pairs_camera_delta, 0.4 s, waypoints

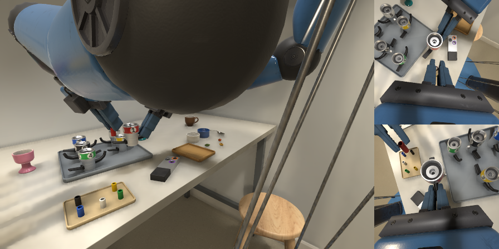R -132 26 550, -48 87 -12, -57 -20 79, 10. L -183 -2 444, 24 68 70, 90 11 -41, 11. Camera 275, 0 -97 -25

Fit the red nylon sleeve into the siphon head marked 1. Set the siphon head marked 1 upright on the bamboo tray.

R: position x=+3 y=+2 z=-7 rotation rx=-0.1 ry=-0.7 rz=-0.2 grip=-10 | L: position x=+20 y=-37 z=+47 rotation rx=+0.1 ry=+9.2 rz=+2.2 grip=-11
